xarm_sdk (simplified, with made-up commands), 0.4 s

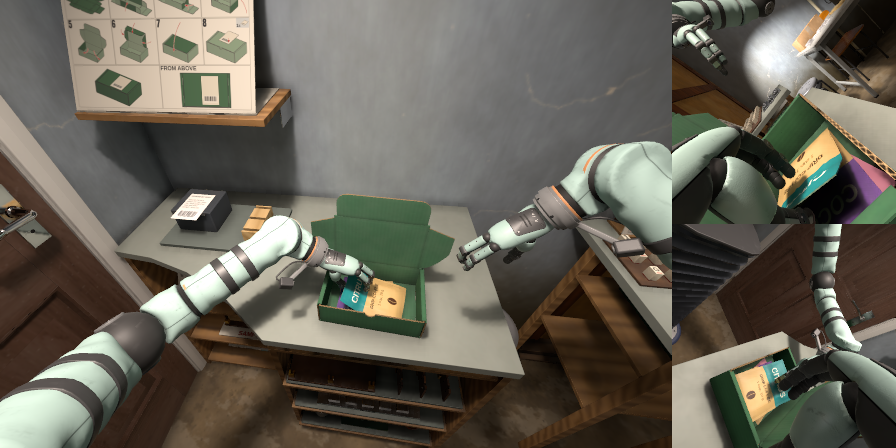R 495 -197 1002, 20 5 -98, -26 96 0, 62, tips 13 2 104, 17 77 105, 4 77 105. L 522 27 853, 7 -32 -95, 3 95 -32, 30, tips 13 -18 104, 18 -60 105, 3 -60 105. Base. Head 8 34. Camera 153 11 1367, 74 11 -66, 14 -99 -2
right.set_servo_cartesian([494.7, -196.8, 1001.6, -180.0, 11.9, -164.7])
right.set_gripper_position(657)
right.move_thumb(12.9, 1.9, 104.5)
right.move_index(17.3, 76.6, 105.4)
right.move_middle(3.6, 76.9, 105.2)
left.set_servo_cartesian([522.2, 26.6, 852.8, -161.6, 4.2, 179.7])
left.set_gripper_position(313)
left.move_thumb(12.6, -18.1, 104.2)
left.move_index(17.7, -60.5, 105.1)
left.move_middle(3.0, -60.2, 104.9)
base.move(0.0, 0.0, 0.0)
head.move(7.9, 33.8)

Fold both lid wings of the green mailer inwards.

right.set_servo_cartesian([543.8, -154.4, 1006.0, -180.4, 13.3, -153.7])
right.set_gripper_position(712)
right.move_thumb(12.9, -0.3, 104.4)
right.move_index(17.3, 79.6, 105.4)
right.move_middle(3.6, 79.0, 105.1)
left.set_servo_cartesian([526.4, 68.7, 928.2, -169.3, 8.5, 167.1])
left.set_gripper_position(611)
left.move_thumb(12.6, -3.5, 104.2)
left.move_index(17.7, -75.4, 105.2)
left.move_middle(3.0, -75.4, 104.9)
